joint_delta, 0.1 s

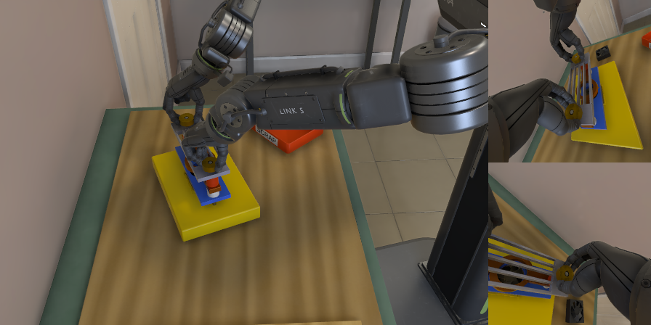R joints 86 27 -111 82 49 -61 88, 629 -127 153, -1 0 -100, 97 -24 -1, 24, tips 15 21 104, 20 58 106, 5 57 105, -8 33 51, -17 33 46. L joints 88 22 -114 73 95 -29 -1, 609 24 153, 0 0 -100, -62 78 0, 24, tips 11 -21 104, 20 -57 105, 5 -57 105, -8 -34 50, -18 -33 45. Torso joints 831. Base. Camera 699 706 757, -16 -73 -66, -97 24 -3

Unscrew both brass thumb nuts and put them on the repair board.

R506527490511510592386485t499523492i498488497m500492497r500500499l500500499 L550479419542331526828485t504483495i499510497m500508497r500500499l500500498 B500500500
